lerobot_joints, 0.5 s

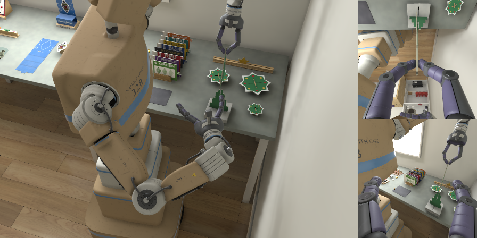R joints 55 37 -34 95 -75 48 130, 330 -89 390, -36 93 -7, 93 36 5, 126, tips 0 -74 146, 0 74 147. L joints 132 40 -117 99 -69 44 -33, 389 237 359, -6 -34 -94, 99 -10 -2, 0, tips 0 7 145, 0 -7 146. Torso joints 513. Base. Camera 400 -906 1293, -11 63 -77, 98 17 0
{"right_j1.pos": 54.6, "right_j2.pos": 37.3, "right_j3.pos": -34.1, "right_j4.pos": 95.1, "right_j5.pos": -74.7, "right_j6.pos": 48.4, "right_j7.pos": 129.9, "right_grip.pos": 100, "right_thumb_x.pos": 0.0, "right_thumb_y.pos": -74.4, "right_thumb_z.pos": 146.1, "right_index_x.pos": 0.0, "right_index_y.pos": 73.6, "right_index_z.pos": 146.7, "left_j1.pos": 132.5, "left_j2.pos": 40.3, "left_j3.pos": -117.5, "left_j4.pos": 98.9, "left_j5.pos": -68.5, "left_j6.pos": 43.6, "left_j7.pos": -32.8, "left_grip.pos": 0, "left_thumb_x.pos": 0.0, "left_thumb_y.pos": 7.0, "left_thumb_z.pos": 145.3, "left_index_x.pos": 0.0, "left_index_y.pos": -7.1, "left_index_z.pos": 145.9, "t1.pos": 513.4, "forward.pos": 0.0, "left.pos": 0.0, "turn_left.pos": 0.0}

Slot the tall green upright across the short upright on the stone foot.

{"right_j1.pos": 54.5, "right_j2.pos": 37.4, "right_j3.pos": -34.0, "right_j4.pos": 95.2, "right_j5.pos": -74.7, "right_j6.pos": 48.4, "right_j7.pos": 130.0, "right_grip.pos": 100, "right_thumb_x.pos": 0.0, "right_thumb_y.pos": -74.4, "right_thumb_z.pos": 146.1, "right_index_x.pos": 0.0, "right_index_y.pos": 73.6, "right_index_z.pos": 146.8, "left_j1.pos": 128.0, "left_j2.pos": 38.3, "left_j3.pos": -116.0, "left_j4.pos": 100.0, "left_j5.pos": -65.1, "left_j6.pos": 40.9, "left_j7.pos": -32.5, "left_grip.pos": 0, "left_thumb_x.pos": 0.0, "left_thumb_y.pos": -4.5, "left_thumb_z.pos": 139.6, "left_index_x.pos": 0.0, "left_index_y.pos": 10.2, "left_index_z.pos": 137.3, "t1.pos": 513.5, "forward.pos": 0.1, "left.pos": 0.1, "turn_left.pos": 0.0}
